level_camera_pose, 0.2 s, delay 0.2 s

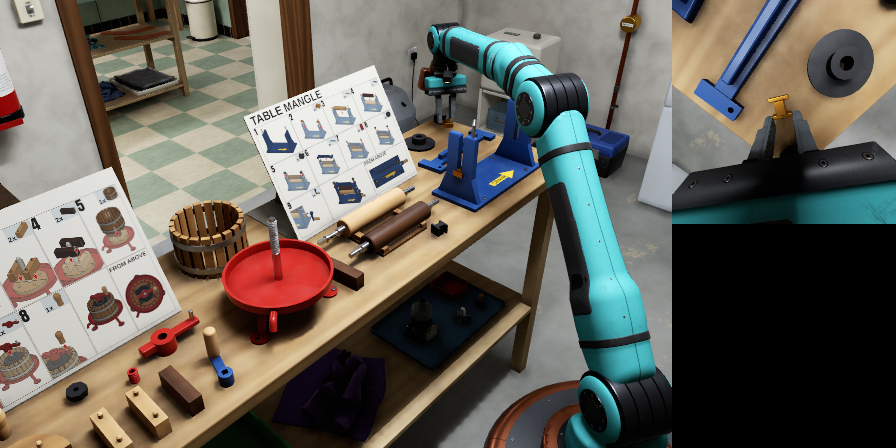R 291 717 1631, 3 98 -20, -99 0 -15, 25. Base. Camera 765, -2 55 84, 100 4 0
R573679658503598480401500485025 B500500500

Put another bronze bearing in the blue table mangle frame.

R578652651511598483417500444000
